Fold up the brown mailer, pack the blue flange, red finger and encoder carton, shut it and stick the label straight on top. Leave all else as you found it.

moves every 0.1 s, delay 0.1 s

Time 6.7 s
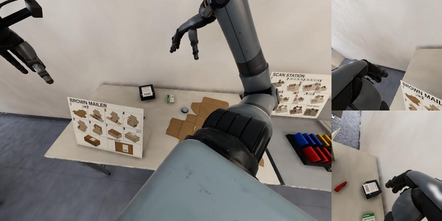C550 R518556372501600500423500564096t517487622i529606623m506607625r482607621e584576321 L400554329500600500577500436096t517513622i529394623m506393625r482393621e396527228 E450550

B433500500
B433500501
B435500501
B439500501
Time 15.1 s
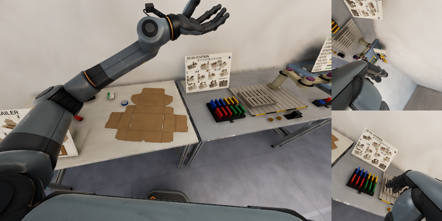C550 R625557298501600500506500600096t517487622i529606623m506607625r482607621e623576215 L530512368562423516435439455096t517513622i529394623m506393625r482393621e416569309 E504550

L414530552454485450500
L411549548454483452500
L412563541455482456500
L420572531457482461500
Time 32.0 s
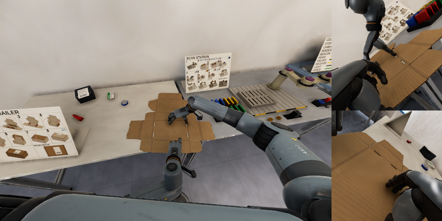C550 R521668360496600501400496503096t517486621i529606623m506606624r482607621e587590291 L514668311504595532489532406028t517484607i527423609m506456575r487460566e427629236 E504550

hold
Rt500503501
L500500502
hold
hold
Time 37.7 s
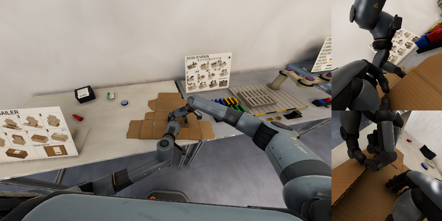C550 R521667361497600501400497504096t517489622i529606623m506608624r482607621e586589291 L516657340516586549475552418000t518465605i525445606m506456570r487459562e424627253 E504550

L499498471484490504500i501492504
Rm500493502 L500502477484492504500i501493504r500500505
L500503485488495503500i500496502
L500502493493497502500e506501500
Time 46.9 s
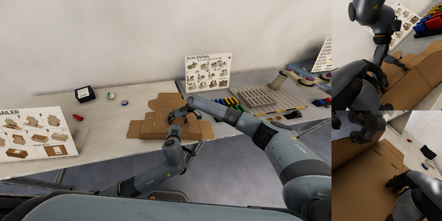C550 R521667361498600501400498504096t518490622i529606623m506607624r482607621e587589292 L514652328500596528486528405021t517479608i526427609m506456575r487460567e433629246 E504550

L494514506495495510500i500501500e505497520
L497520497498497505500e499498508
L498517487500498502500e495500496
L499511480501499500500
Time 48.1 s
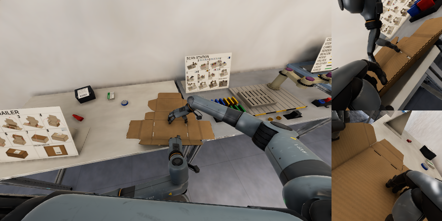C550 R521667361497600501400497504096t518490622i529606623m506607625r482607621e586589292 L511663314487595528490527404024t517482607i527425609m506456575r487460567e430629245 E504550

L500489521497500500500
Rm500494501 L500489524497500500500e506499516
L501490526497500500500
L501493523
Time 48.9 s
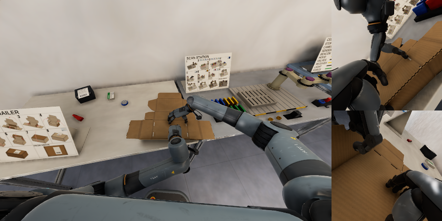C550 R521667361498600501400498504096t517490622i529606623m506607624r482607621e586589292 L511656327487597522491521403024t517482607i526426609m506456575r487460567e435629254 E504550

hold
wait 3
L502501502501502498500t501498500i500502500
L504501504502504496500t500493500i499507500
L506500506504505492500t500499500i499512500
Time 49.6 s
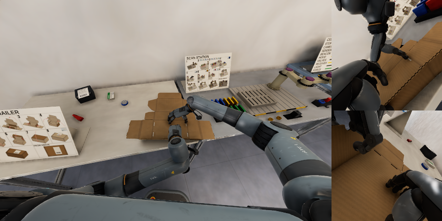C550 R521667361498600501400498504096t517490622i529606623m506607624r482607621e586589292 L511656328488597523490522403024t517482608i526426609m506456575r487460567e434629254 E504550

L508500507506507490500t500499500i500501500
L507499509507508491500t501494498i500502497m500500498r500500498
L504499512508507493500t502486496i500507495m500500497r500500497
L502499514509506495500t502482494i499513493m500500497r500500497
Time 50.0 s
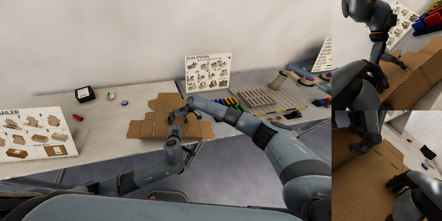C550 R521667361498600501400498504096t517490622i529606623m506607624r482607621e586589292 L515655331504594533483533407015t517477607i526434607m506456574r487460565e427627254 E504550

L501500515509506497500m500500497r500500497
L500502515509506497500t501487496i499510497m500500497r500500497
Rm500494503 L500504515508505497500i499508498m500500497r500500497
L500506515507505498500t501487496i499511496m500500497r500500497e492496509
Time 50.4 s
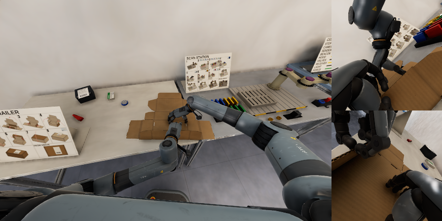C550 R521667361498600501400498504096t517490622i529606623m506607624r482607621e586589292 L516655336511589543477545413001t519466605i525442604m506456570r487459562e424626255 E504550

L500507514506505498500i499512494m500500497e493496509
L500506511505504499500t499491497i499510495m500500497r500499497e495497506
Rm500494502 L501504508503502499500t498495498i499507495m500500497
L501500501500500500500t498498500i500505496m500500497
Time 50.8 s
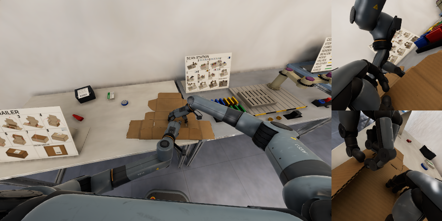C550 R521667361497600501400497504096t517490622i529606623m506607625r482607621e587589292 L516657341516585550473553419000t520465605i525441609m506456566r487459559e421625258 E504550

L500497494496498501500t498500501i500504497m500499498r500499499
L500496485492495502500t498501502i500502498
Rm500494501 L499497478488492503500t498502502i500501499m500500501r500499500
L499503475485492504500t498503502i500499500m500501503r500500502
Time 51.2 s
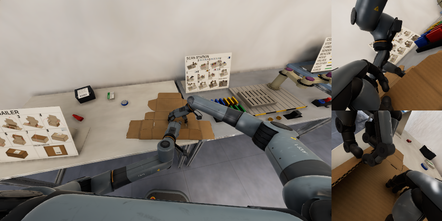C550 R521667361497600501400497504096t517490622i529606623m506607625r482607621e586589292 L515655338514587547476549416001t519466606i525441607m506455563r487458557e422626256 E504550

L499509476485492504500i500498502m500501508r500501508
L499507483489494503500i500497502m500500508
L500504489492496502500m500500506r500501506
L500503495i500500501m500500503r500501504
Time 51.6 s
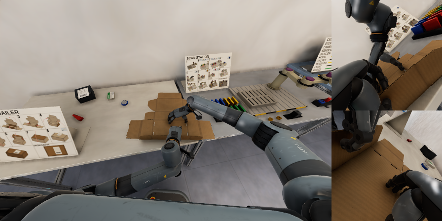C550 R521667361498600501400497504096t517490622i529606623m506607624r482607621e586589292 L515657327505595531484531406004t517468608i525439608m506456570r487459563e428628250 E504550

Lm500500504r500501502
Lm500500504
Lm500500502
hold
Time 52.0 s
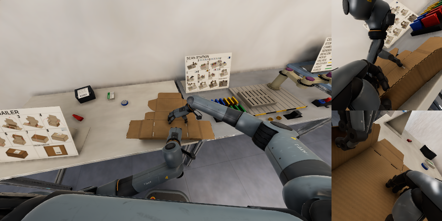C550 R521667361498600501400498504096t517490622i529606623m506607624r482607621e586589292 L515657326504596527486528405004t517469608i525439609m506456575r487460567e429628249 E504550

hold
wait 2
L500500506502501500500e496498505
L500498510505503499500e493497508
Rm500494502 L500497517508505498500e489496509
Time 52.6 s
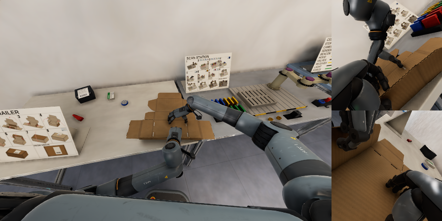C550 R521667361498600501400498504096t517490622i529606623m506607624r482607621e586589292 L515657327504595530485530406005t517469608i525439609m506456575r487460567e428628250 E504550

L501497521511507497500e488495510
L500499524512507497500e487494511
L500503524512507497500t501496499e488495511
L500506522510506497500
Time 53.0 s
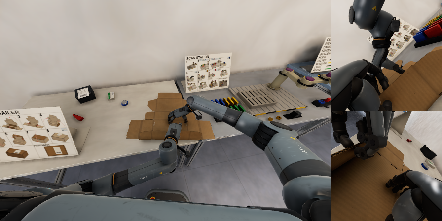C550 R521667361498600501400498504096t517490622i529606623m506607624r482607621e586589292 L515656336511589544477545414007t517471608i525439609m506456575r487460567e424626255 E504550

L501509520507506497500t501496499i500500499
L501511519504504498500t500495498
L500512517502501499500t500496499
L500509515
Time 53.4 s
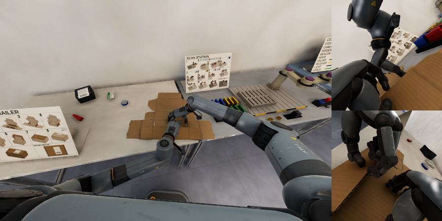C550 R521667361498600501400498504096t517490622i529606623m506607624r482607621e587589292 L516659343517584551473554420005t518469606i525438610m506456575r487460567e421625258 E504550

L500508511i500501499
L499504505t499498502
R502512497m500494502 L499500498499499500500t499499502
L499495489497497501500t499500502
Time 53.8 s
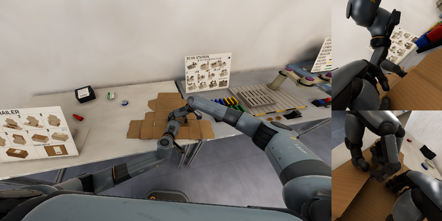C550 R521667362498600501400497504096t517491622i529606623m506607624r482607621e586589292 L516660345517584552473554420002t518466606i525439608m506456575r487460567e422625260 E504550

L499491479494495502500t498502502e500502489
L499493472489493503500
L499498471485492504500t500502500i500503500
L498497474484492504500
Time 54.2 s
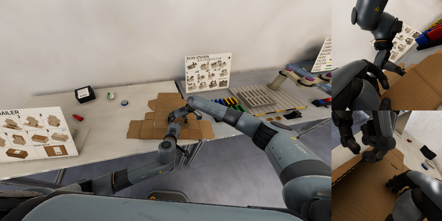C550 R521667361497600501400497504096t517490622i529606623m506607624r482607621e587589292 L515655335511589544479545413005t517467608i526434609m506456575r487460567e423626255 E504550

Rm500495502 L496495479486494504500i499507499
L495492489491497503500t500501500i499507499
L495487497i500504500
L498489500i500500501
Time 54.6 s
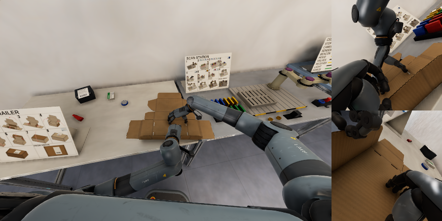C550 R521667361498600501400497504096t517491622i529606623m506607624r482607621e586589292 L514651327505595530484531406003t517468607i525441608m506456575r487460567e427628251 E504550

Li500498500
Li500497500
hold
hold
hold
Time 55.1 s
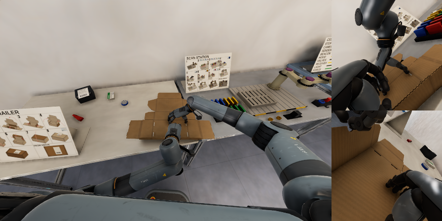C550 R521667361497600501400497504096t517491622i529606623m506607625r482607621e586589292 L513649327505595530484530406004t517469607i525439609m506456575r487460567e428628251 E504550

R500501501500500500500
hold
Rm500498501
Rm500502500
Rt499497500
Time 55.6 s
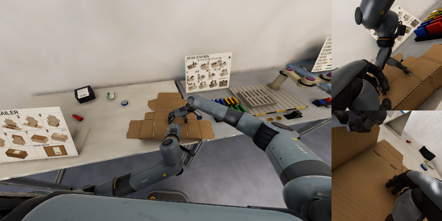C550 R521667361496600501400496503096t518491622i529606623m506603626r482607621e587589291 L513649327505595529484530406005t517469607i525439609m506456575r487460567e427628250 E504550

Rt499496500m500503499
R501504500499500498500m500504499
R502510498499500496500m500504499 L500500500
R502514496498500495500 L499500499
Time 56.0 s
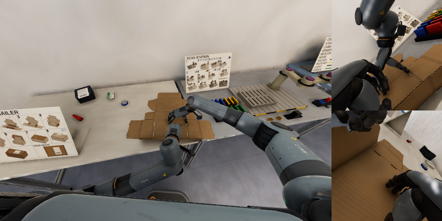C550 R521667361497600501400497503096t517487622i529606623m506605625r482607621e586589291 L513649327505595530484530406005t517469607i525439609m506456575r487460567e427628250 E504550

R502514496498500495500m500503500
R501514496
hold
hold
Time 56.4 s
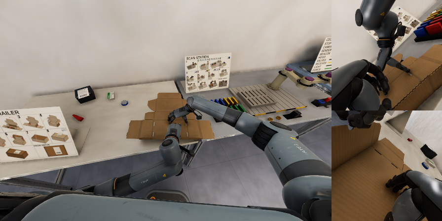C550 R521668361498600502400498504096t517487622i529606623m506608623r482607621e586589292 L513649327505595530484530406005t517469607i525439609m506456575r487460567e427628250 E504550

Rm500500502
hold
L499501502
Rm500500502
Rm500500503
Rt501500500
hold
L499501502t500501500i500499500
R500513496t500501500 L494501499499500500500t500507501i501493500
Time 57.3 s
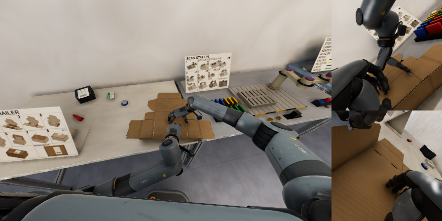C550 R521667362498600502400497504096t517487622i529606623m506607625r482607621e586590292 L513649327505595530484530406005t517469607i525438609m506456575r487460567e427628250 E504550

R500512496 L487501494498499500500t500512500i501488500
R499509495498499496500 L476501485495499501500t500514500i501487500
R499506495 L466502477492500502500i501491500
R499503495498498497500 L460501473491500501500
